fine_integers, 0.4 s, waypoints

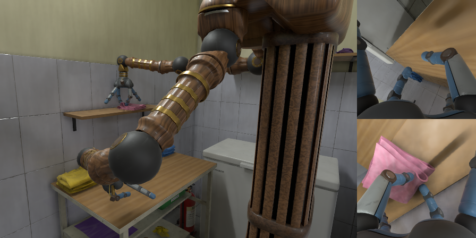R 927 -69 438, -1 0 -100, 100 0 -1, 25, tips 0 -22 179, 146 0 157, 0 22 180, -146 0 158. L 474 286 110, 0 -71 -70, 0 70 -71, 40, tips 0 29 179, 145 0 159, 0 -30 179, -146 0 158. Base. Camera -211 897 592, 56 -81 -17, -82 -58 3
92722,-6872,43767,-22179,-22116,159,2498,0,-2223,17928,14610,6,15747,-23,2235,17961,-14601,-20,15762,47361,28604,10980,-18,28975,-12054,4012,0,2950,17886,14463,-7,15889,-11,-3023,17921,-14583,18,15752,0,0,0

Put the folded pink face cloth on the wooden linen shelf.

92559,-6988,43967,-22223,-22162,171,713,0,-1283,17917,14547,7,15757,-24,1351,17865,-14647,-22,15725,47328,28562,10994,-19,28978,-12043,4007,0,2946,17889,14589,-7,15790,-12,-3084,17842,-14577,19,15750,10,9,0
